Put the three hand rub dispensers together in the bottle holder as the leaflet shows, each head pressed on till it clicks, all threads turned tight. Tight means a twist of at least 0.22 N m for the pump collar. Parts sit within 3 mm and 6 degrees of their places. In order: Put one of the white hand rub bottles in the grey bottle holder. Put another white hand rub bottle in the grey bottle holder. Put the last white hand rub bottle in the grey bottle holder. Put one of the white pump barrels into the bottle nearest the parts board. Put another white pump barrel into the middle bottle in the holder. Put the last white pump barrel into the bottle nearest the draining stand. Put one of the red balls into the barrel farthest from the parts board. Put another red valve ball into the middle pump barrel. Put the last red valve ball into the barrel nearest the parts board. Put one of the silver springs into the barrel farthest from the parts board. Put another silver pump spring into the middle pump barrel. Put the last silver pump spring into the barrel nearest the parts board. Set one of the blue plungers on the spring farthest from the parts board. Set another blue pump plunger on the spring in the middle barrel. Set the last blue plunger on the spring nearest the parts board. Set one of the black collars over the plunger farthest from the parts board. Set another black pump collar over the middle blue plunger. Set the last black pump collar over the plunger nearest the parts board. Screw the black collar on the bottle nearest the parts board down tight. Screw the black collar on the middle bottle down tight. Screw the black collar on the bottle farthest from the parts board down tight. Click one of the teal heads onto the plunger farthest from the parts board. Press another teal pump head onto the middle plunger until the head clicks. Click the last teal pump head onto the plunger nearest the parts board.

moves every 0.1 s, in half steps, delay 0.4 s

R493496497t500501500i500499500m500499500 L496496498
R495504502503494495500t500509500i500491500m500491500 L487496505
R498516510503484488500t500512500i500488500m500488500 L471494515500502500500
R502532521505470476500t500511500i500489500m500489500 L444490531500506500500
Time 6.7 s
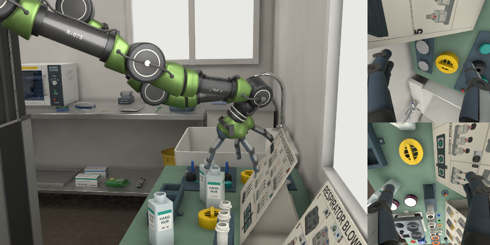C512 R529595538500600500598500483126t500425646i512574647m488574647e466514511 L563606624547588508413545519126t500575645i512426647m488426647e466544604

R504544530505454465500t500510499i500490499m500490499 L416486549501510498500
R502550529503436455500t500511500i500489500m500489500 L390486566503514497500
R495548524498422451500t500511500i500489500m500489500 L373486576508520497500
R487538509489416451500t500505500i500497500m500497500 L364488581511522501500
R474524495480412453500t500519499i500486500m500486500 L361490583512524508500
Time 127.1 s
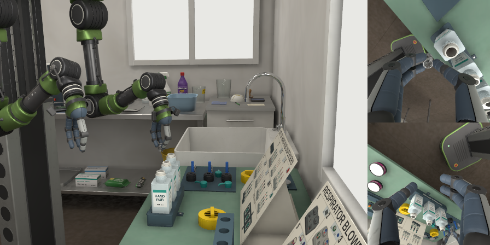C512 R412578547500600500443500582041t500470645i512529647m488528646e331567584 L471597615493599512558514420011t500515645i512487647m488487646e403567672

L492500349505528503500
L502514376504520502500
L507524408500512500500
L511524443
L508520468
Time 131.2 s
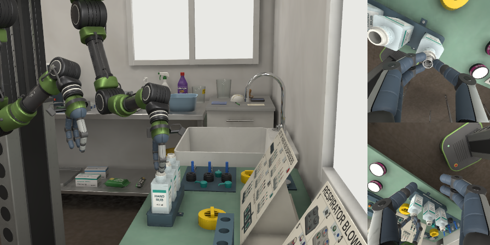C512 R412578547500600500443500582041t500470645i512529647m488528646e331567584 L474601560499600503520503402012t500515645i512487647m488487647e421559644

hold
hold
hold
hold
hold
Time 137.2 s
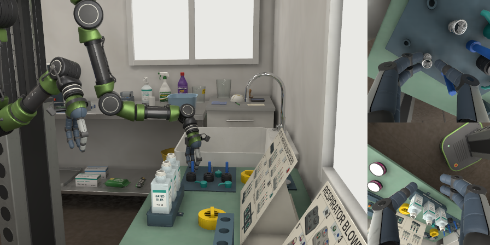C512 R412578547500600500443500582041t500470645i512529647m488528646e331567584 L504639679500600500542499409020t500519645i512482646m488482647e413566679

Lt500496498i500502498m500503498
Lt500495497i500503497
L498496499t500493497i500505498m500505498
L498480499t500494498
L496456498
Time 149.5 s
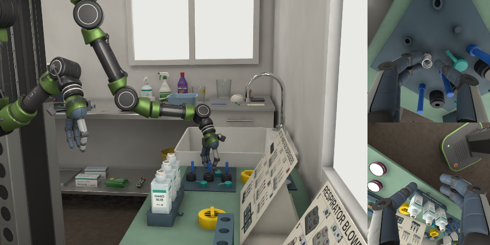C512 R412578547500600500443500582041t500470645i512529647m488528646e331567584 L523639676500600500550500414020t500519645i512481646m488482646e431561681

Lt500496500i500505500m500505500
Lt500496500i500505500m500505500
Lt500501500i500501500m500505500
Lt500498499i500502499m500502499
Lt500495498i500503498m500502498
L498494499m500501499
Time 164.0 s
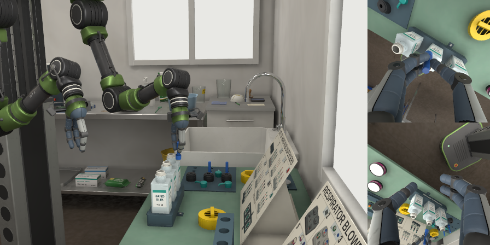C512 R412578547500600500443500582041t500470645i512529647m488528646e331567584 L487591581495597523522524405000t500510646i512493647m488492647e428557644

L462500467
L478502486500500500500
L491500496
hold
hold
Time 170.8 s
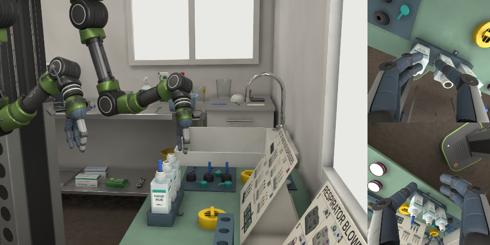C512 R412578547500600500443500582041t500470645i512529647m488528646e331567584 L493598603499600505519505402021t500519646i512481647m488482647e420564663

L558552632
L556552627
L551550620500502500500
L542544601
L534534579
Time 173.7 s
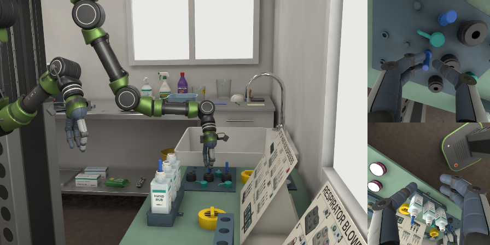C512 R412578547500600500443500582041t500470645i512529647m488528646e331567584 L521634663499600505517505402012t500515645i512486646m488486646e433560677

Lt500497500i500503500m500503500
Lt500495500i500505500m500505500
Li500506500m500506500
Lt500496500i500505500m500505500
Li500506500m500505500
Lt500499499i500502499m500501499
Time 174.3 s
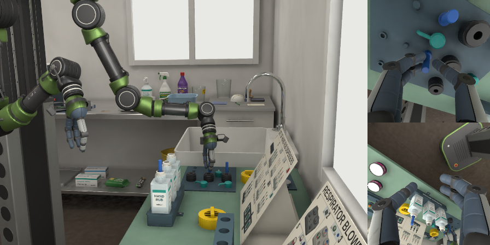C512 R412578547500600500443500582041t500470645i512529647m488528646e331567584 L521635663499600505517505402010t500514645i512487647m488487647e434560677

Lt500497498i500503498m500503498
hold
L497496501t500496499i500503499m500503499
L496478498t500496499
L494458493
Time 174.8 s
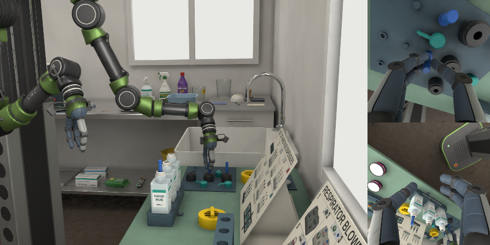C512 R412578547500600500443500582041t500470645i512529647m488528646e331567584 L521635663499600505517505402002t500511646i512492648m488491647e434560677

L483428475502500501500
L469406453504498500500
L455392426506498501500
L445388404508498502500
L436392389510500502500
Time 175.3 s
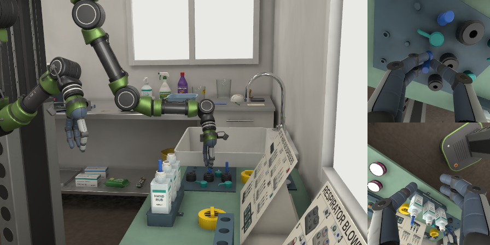C512 R412578547500600500443500582041t500470645i512529647m488528646e331567584 L521632663499600505517505402001t500510645i512492647m488492646e433561677

L432400381512500503500
L426412374512500503500
L423420370512498503500
L422430367510498502500
L421436365510498502500
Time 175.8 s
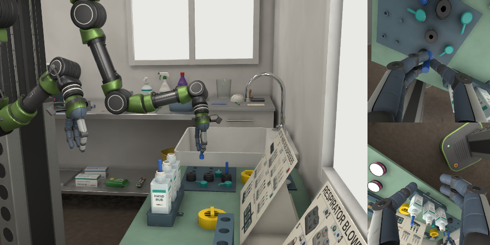C512 R412578547500600500443500582041t500470645i512529647m488528646e331567584 L510608644499599511518511402001t500510645i512492647m488492646e424564672

L418446361510498502500
L417456359512500503500
L417468359509500504500
L419480364507500503500
L431494382505498503500
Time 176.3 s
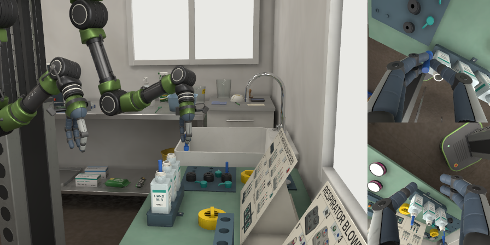C512 R412578547500600500443500582041t500470645i512529647m488528646e331567584 L496593619497598519519519404001t500510645i512492647m488492646e422564663

L444506406
L462512439
L476512465500500500500
hold
L495502496
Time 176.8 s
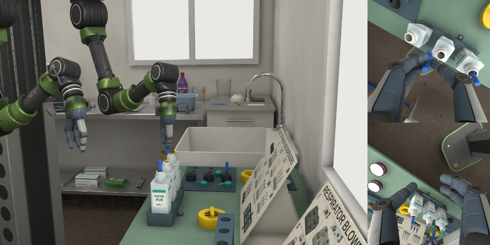C512 R412578547500600500443500582041t500470645i512529647m488528646e331567584 L479587589495596526519527405001t500510645i512492647m488492646e423560649

hold
hold
hold
hold
hold
L500500504
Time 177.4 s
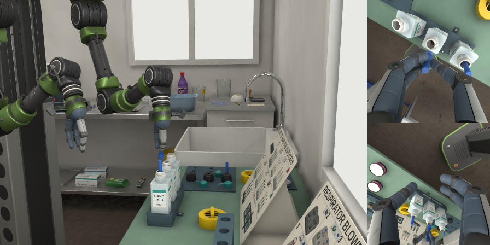C512 R411578547500600500443500582041t500470645i512529647m488528646e331567584 L473589580495596527519528406001t500510645i512492647m488492646e422559645

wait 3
L506500505
L514504508503500499500
L520508509505500498500
L521512507505500498500
L515514505504500500500
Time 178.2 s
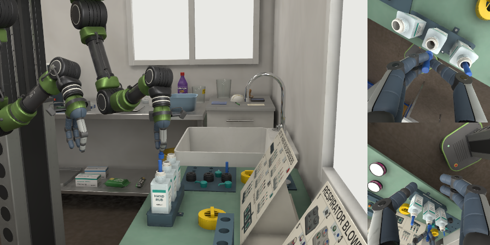C512 R412578547500600500443500582041t500470645i512529647m488528646e331567584 L474590580495596527519527406001t500510645i512492647m488492646e422559646

L509516504503500499500
L503514503
L499510502
L498506499
L499502497
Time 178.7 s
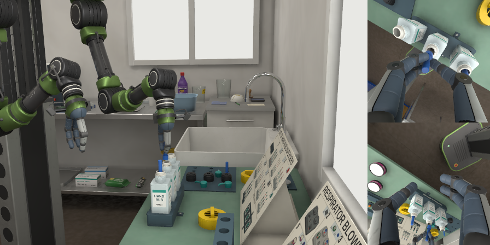C512 R412578547500600500443500582041t500470645i512529647m488528646e331567584 L477592581495595530519530407001t500510645i512492647m488492646e424558645

L500500500494500499500
L498500504488500497500
L498500510480500495500
L496500514476500495500
L496502514478500496500
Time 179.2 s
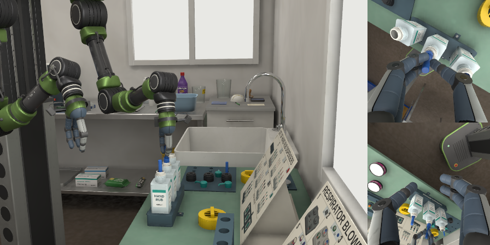C512 R411578547500600500443500582041t500470645i512529647m488528646e331567584 L478594581496595530519531407001t500510645i512492647m488492646e423558645

L497506512482500496500
L497510507488500497500
L497514505492500498500
L498516504492500498500
L499518506494500499500
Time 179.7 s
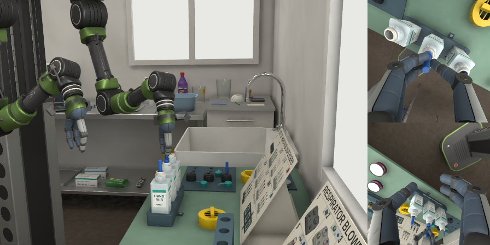C512 R411578547500600500443500582041t500470645i512529647m488528646e331567584 L478594582498598517520518404001t500510645i512492647m488492646e420561651

L497520507494500499500
L497518507
L498512504
hold
hold
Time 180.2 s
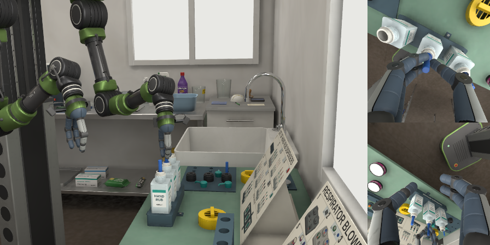C512 R412578547500600500443500582041t500470645i512529647m488528646e331567584 L478598583500599510520510403001t500510645i512492647m488492646e417563655

hold
hold
Lt500500499i500500499m500499500
Lt500505500i500495499m500494500
Lt500509500i500491499m500491500
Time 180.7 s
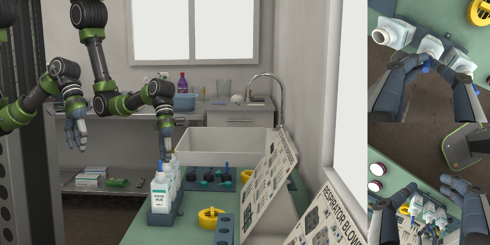C512 R412578547500600500443500582041t500470645i512529647m488528646e331567584 L478600584500600509520509402001t500510645i512492647m488492646e416564657

Lt500509501i500491500m500490500
Li500492500m500492500
hold
Lt500501500i500499500m500499500
L499496502
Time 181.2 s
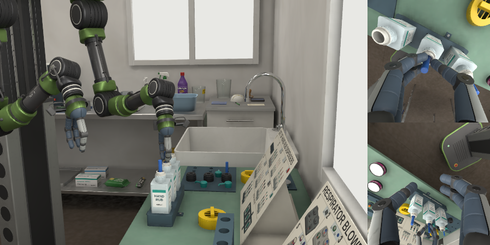C512 R412578547500600500443500582041t500470645i512529647m488528646e331567584 L478600584500600509520508402008t500513645i512488646m488488646e416564657

L497482501
L497464501
L497446501
L500438504
L512446517
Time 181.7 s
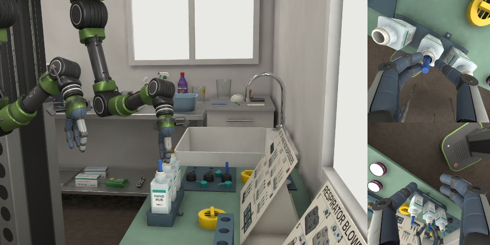C512 R412578547500600500443500582041t500470645i512529647m488528646e331567584 L478600584500600509520509402021t500519646i512481646m488481646e416564657

L526464534
L547490561
L565508585
L580526605498502499500
L587536613
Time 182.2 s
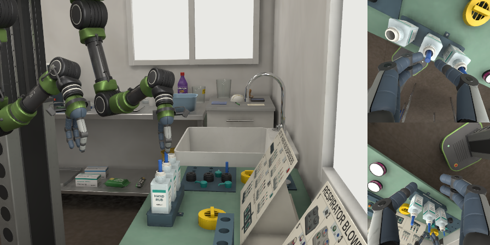C512 R411578547500600500443500582041t500470645i512529647m488528646e331567584 L478590584500600508520508402021t500519646i512482646m488481646e418563655

L590542616497502501500
L592546617
L592548617
L590552616498500499500
L588554615
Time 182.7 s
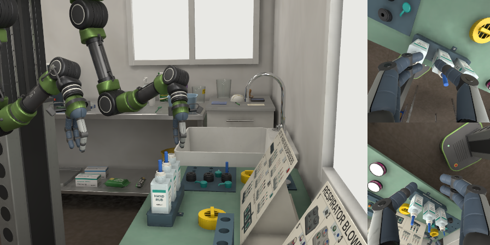C512 R412578547500600500443500582041t500470645i512529647m488528646e331567584 L490591599500600508519508402021t500519646i512482646m488481646e421563660

L589554613498502499500
L589556613
L589558613
L584558609
L579556600498500499500
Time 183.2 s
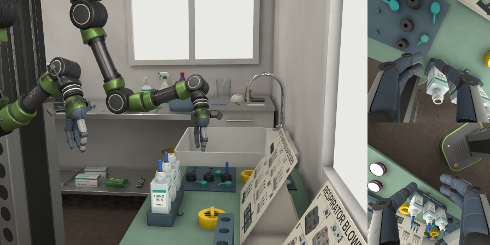C512 R412578547500600500443500582041t500470645i512529647m488528646e331567584 L512603627499600506519506402021t500519646i512482646m488481646e429562667

L565548585
L549538566
L531526543
L519516526
hold
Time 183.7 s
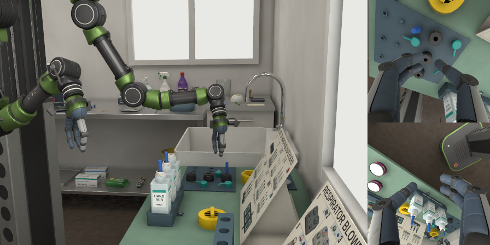C512 R412578547500600500443500582041t500470645i512529647m488528646e331567584 L530615649498600505518505402021t500519646i512482646m488481646e443556673

hold
hold
hold
hold
hold
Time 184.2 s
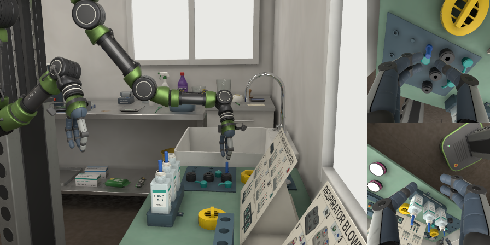C512 R412578548500600500443500582041t500470645i512529647m488528646e331567584 L539622661498600504518505402021t500519646i512482646m488481646e452550676

L496498498
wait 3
L496516498t500496500i500504500m500503500
L497536497501502498500t500497499i500501500m500501500
L497554497t500496499i500502500m500502500
L499558497t500499500m500500501
L496548498t500497499i500502499m500502499
L496534500t500500501i500502500m500502500
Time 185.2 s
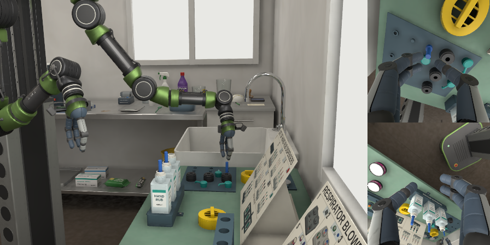C512 R412578547500600500443500582041t500470645i512529647m488528646e331567584 L539623661499600505518505402021t500519646i512482646m488481646e452550676

Lt500498499m500502499
L496506500i500501500m500502500
Lt500499500m500501500
Lt500498500i500501500m500501500
hold
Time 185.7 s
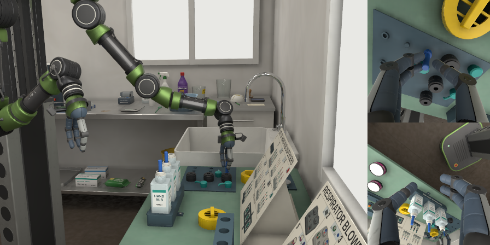C512 R412578547500600500443500582041t500470645i512529647m488528646e331567584 L539634660499600505517505402013t500515645i512485646m488484646e455548676

Lt500498501i500503501m500503501
Lt500497501i500504501m500504501
Lt500497501i500504500
Lt500495500i500506500m500506500
Lt500495500i500506500m500506500
Lt500500499i500501500m500506500
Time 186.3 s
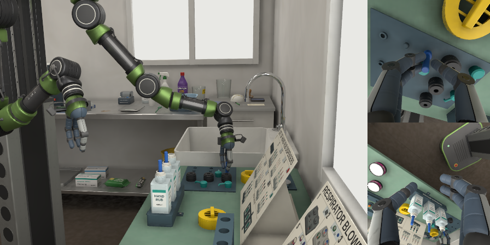C512 R412578547500600500443500582041t500470645i512529647m488528646e331567584 L539635660499600505517505402009t500512645i512487647m488486647e456547676

Lt500497498i500503498m500502498
Lt500496498i500503498m500502498
L498494499t500494498i500504498
L498480499
L495460497m500503499
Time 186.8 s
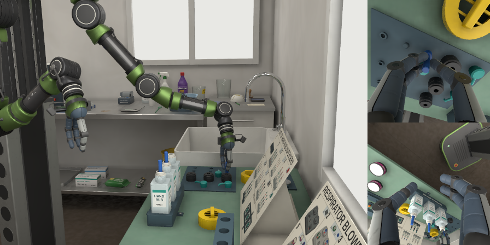C512 R412578547500600500443500582041t500470645i512529647m488528646e331567584 L539635660499600505517505402002t500510646i512490648m488492648e456547676

L483434485502498501500
L465412471504498502500
L442402449508500502500
L422400431510500502500
L408404418510500502500
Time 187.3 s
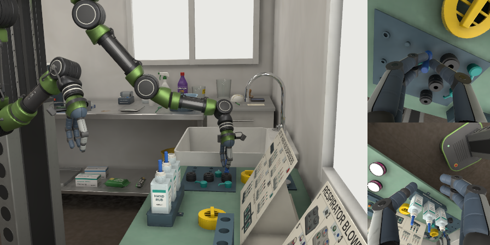C512 R412578547500600500443500582041t500470645i512529647m488528646e331567584 L539631660500600505517505402000t500509645i512491647m488492647e454549676

L399412412510498502500
L397420409512498503500
L393426407512498503500
L393430407512500503500
L392436404512500503500
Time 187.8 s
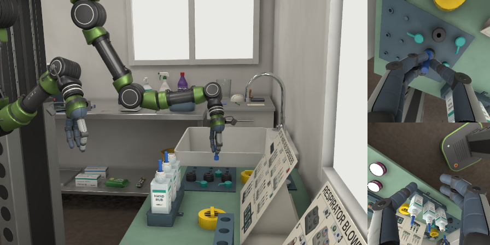C512 R412578547500600500443500582041t500470645i512529647m488528646e331567584 L525611647499599511518511402000t500509645i512491647m488492647e439558671

L390442403512498503500
L388446403512498503500
L391454406509498504500
L399464412507500503500
L416480429505500503500
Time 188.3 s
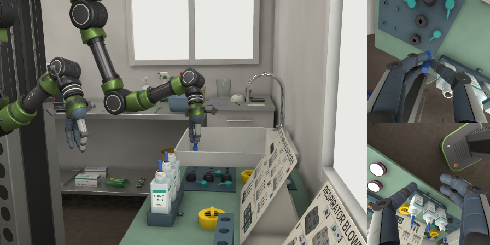C512 R412578547500600500443500582041t500470645i512529647m488528646e331567584 L502596627497598520518520404000t500509645i512491647m488492647e425563666

L435492446504500502500
L459504466
L477510483
L490508493
hold
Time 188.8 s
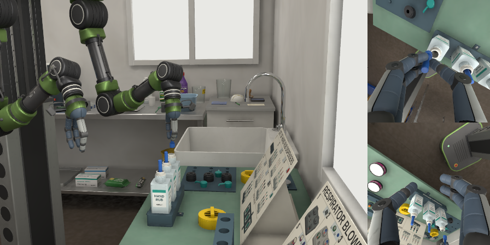C512 R411578547500600500443500582041t500470645i512529647m488528646e331567584 L481588608496596526518527405000t500509645i512491647m488492647e419564660

hold
hold
hold
L499500502
hold
L498500504
